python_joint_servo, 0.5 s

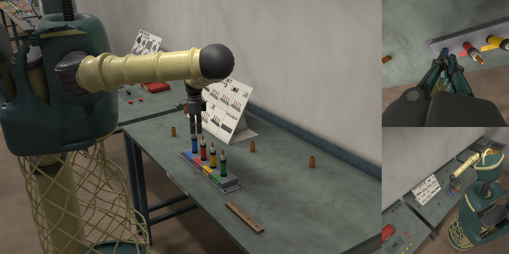R joints 101 32 60 128 83 65 -72, 520 -33 154, 0 0 -100, -23 -97 0, 8. Torso joints 818. Base. Camera 252 -1682 957, 13 89 -43, 98 -17 -5
arm.servo_j([1.769, 0.556, 1.052, 2.231, 1.453, 1.141, -1.255])
arm.gripper.move(0.008)
torso.move(0.818)
base.move(0.000, 0.000, 0.000)

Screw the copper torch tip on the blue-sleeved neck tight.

arm.servo_j([1.763, 0.579, 1.070, 2.251, 1.445, 1.163, -0.591])
arm.gripper.move(0.000)
torso.move(0.813)
